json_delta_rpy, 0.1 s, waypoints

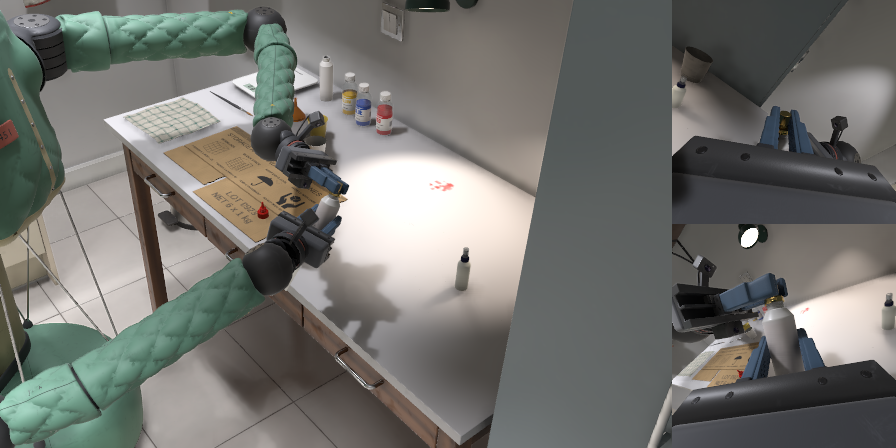R 829 -73 189, 26 96 -10, 93 -28 -22, 37. L 849 -56 249, 78 -62 -4, -54 -71 45, 13. Camera 1090 -1217 1014, -17 80 -58, 98 21 1

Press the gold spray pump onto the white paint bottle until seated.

{"right": {"position": {"x": 0.0, "y": 0.6, "z": -1.6}, "rotation": {"roll": -0.8, "pitch": 0.0, "yaw": 0.3}, "grip": 0.28}, "left": {"position": {"x": 0.9, "y": 0.8, "z": 1.2}, "rotation": {"roll": 0.0, "pitch": -0.2, "yaw": 0.4}, "grip": 0.33}}
